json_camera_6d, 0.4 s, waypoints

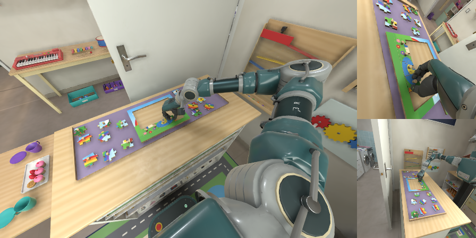R -38 -7 648, 7 60 80, -96 -17 21, 14, tips 14 33 125, 24 60 125, 6 62 125, -10 41 61, -21 40 55. Base. Camera 538, 0 -62 -78
{"arm": {"position": [-0.038, -0.007, 0.648], "rotation": [-0.259, 0.783, -0.566, -0.963, -0.167, 0.211], "gripper": 0.014, "thumb": [0.014, 0.033, 0.125], "index": [0.024, 0.060, 0.125], "middle": [0.006, 0.062, 0.125], "ring": [-0.010, 0.041, 0.061], "little": [-0.021, 0.040, 0.055]}, "base": [0.000, 0.000, 0.000]}

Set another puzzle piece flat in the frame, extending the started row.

{"arm": {"position": [-0.039, -0.011, 0.643], "rotation": [-0.260, 0.774, -0.578, -0.964, -0.176, 0.199], "gripper": 0.022, "thumb": [0.015, 0.030, 0.125], "index": [0.023, 0.070, 0.126], "middle": [0.006, 0.065, 0.125], "ring": [-0.010, 0.041, 0.064], "little": [-0.022, 0.040, 0.059]}, "base": [0.000, 0.000, 0.000]}
